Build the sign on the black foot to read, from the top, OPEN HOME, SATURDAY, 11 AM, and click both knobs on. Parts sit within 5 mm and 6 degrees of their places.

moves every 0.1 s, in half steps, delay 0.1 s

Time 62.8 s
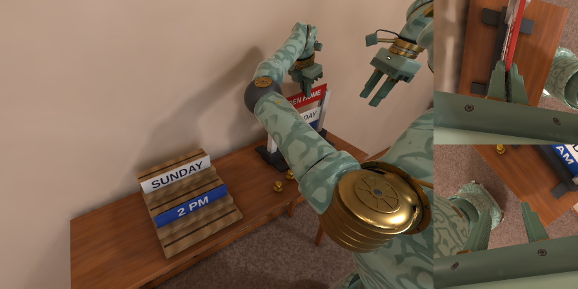C538 R600587401469595501503500600043e676564433 L576605448525596514547500412005e523566381

L499534498
L499516498
Le501510502
hold
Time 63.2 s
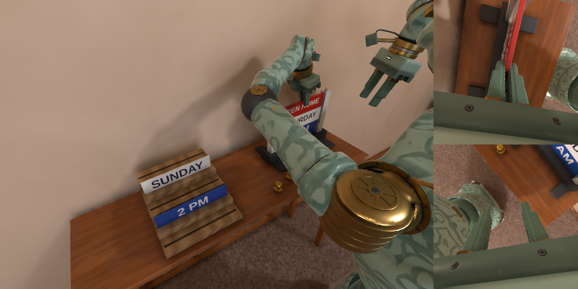C538 R600587401469595501503500600043e676564433 L576612447525596514547500412005e521572381

L502500499
L502500499500500500517
hold
hold
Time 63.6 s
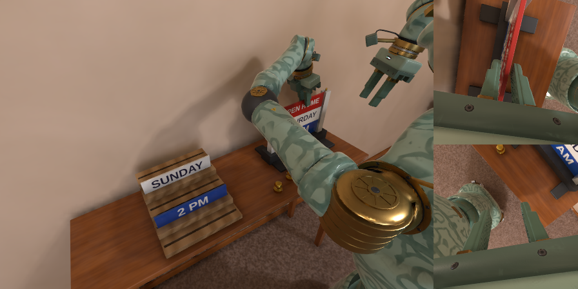C538 R600587401469595500503500600043e676564433 L576612448525596514547500412022e521573382

hold
L499494498
L499474498
L492454494501498502500
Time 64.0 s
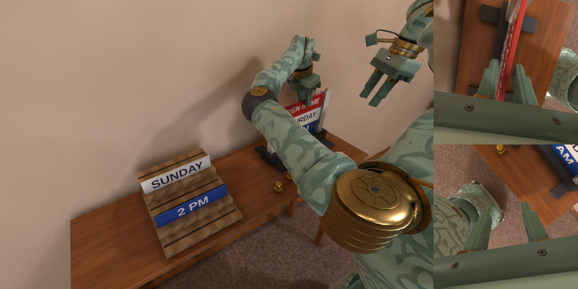C538 R600587401469595500503500600043e676564433 L576611448525596514547500412022e521573382

L469444477501492504500
R497498497 L442444460502486506500
R480496493 L420456449502480508500
R460498490 L410468443502478508500
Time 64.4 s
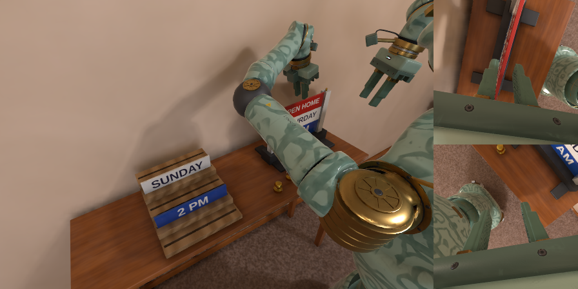C538 R600587401469595500503500600043e676564433 L568600442521596517553503416022e516566378

R439520487 L407478440502476508500
R423546483 L407480440503476510500
R417562483 L407484440503476510500
R416568481 L407484440503476510500e436494432
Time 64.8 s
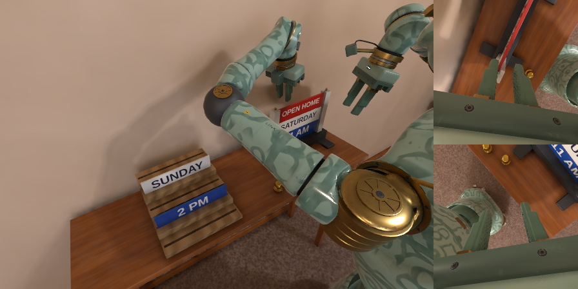C538 R586593398469595500502500600043e663564434 L549596430512597522567509426022e499562366

R418570480 L407486438502476508500e442496430
R419572482 L405488438500476508508e448496427
R419572484500502500500 L404488436501476510500
R421574484 L406490436503476510524
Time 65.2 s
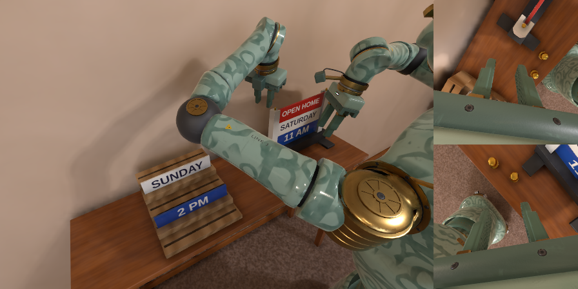C538 R569608395470595500502500600043e646571435 L529593418502597525578514439030e487561351

R423576483 L407490438503476510500
R423578483 L405492438501476510524
R427578484 L407492438503476510500
R432582487 L409492437503476510522
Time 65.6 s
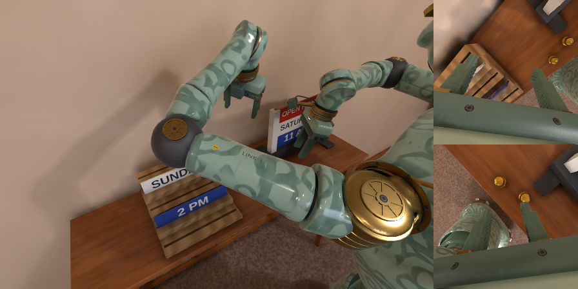C538 R553624391470595501503500600043e631579431 L509591406491596527586521453078e478561334

R443584488 L411492439503478510500
R456584491e467558478 L417494445500480508510
R476570494e484552486 L435498457500482506500
R491552498 L454500469502488506500
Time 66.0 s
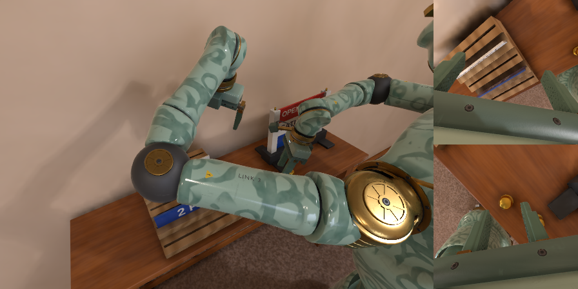C538 R542642388470595501503500600043e622590426 L491590394481594527591527468110e474563318

R501528502 L477500483501494504500
L494498493
R500500500
R500500500
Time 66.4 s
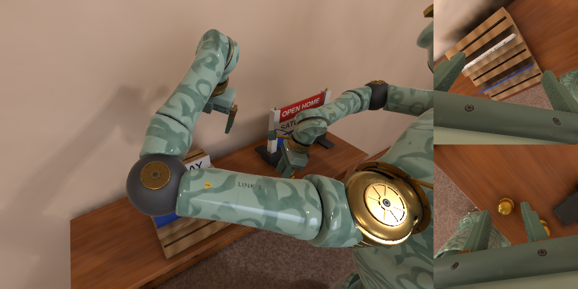C538 R541647389469595501503500600043e621595425 L487590391478594527591529472110e473564313

R500502500
R501514498
R499526496502502499500
R499536496
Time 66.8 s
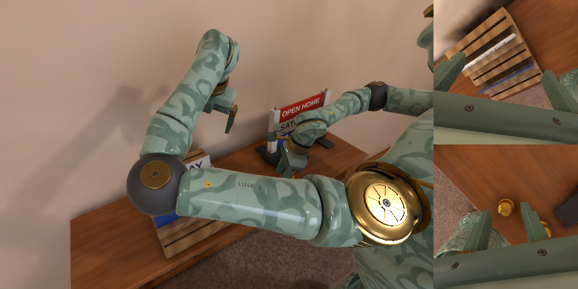C538 R541649388469595501503500600043e621596425 L487590391478594527591529472110e473564313

R499540496
R501536496
R501530498
R500518500
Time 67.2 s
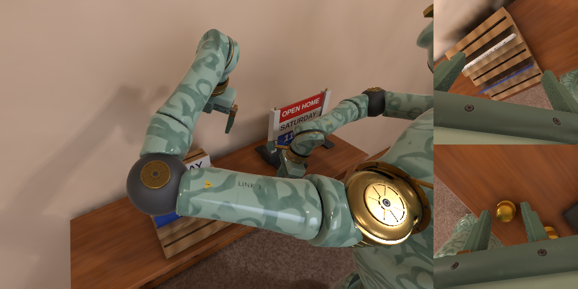C538 R541657388470595501504500600043e621600424 L487590391478594527591529471110e473564313

R500510500
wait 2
R502498499500500500460
R502498499500500500460
R500498500500500500460
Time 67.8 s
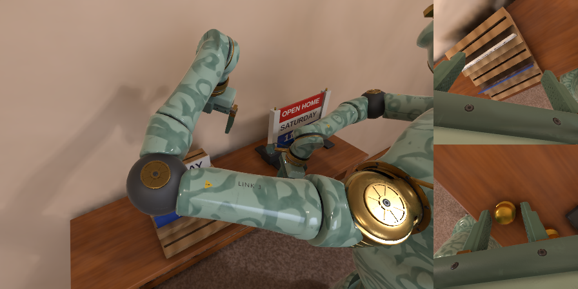C538 R541659388469595501503500600043e621602423 L487590391478594527591529471110e473564313

hold
R499498498500500500469
hold
hold
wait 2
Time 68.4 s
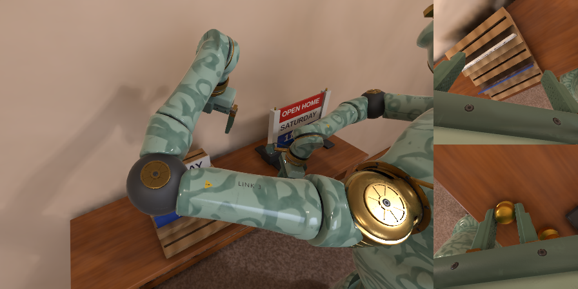C538 R541659388469595501503500600027e621602423 L487590391478594527591529471110e473564313

hold
R502500499
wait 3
R502474501
R503446503
R501420512
R502404522
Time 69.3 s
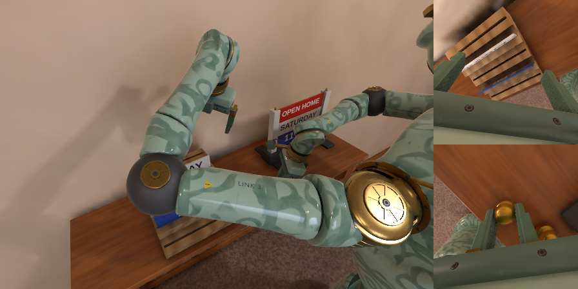C538 R541654388469595502503500600027e621598424 L487590391478594527591529471110e473564313

R502396532
R504394538
R503396541500498500500
R503396543
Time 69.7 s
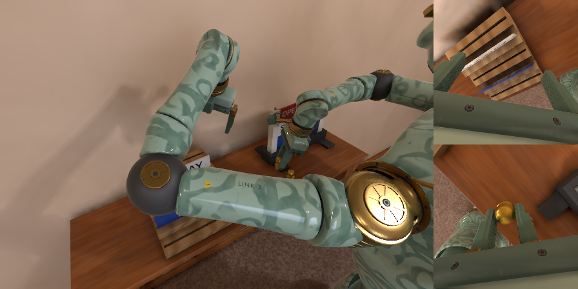C538 R542633395470595502504499600027e623585427 L487590391478594527591529471110e473564313

R504398545e516442504
R503398549e513446501
R504402553501500502500
R503406559
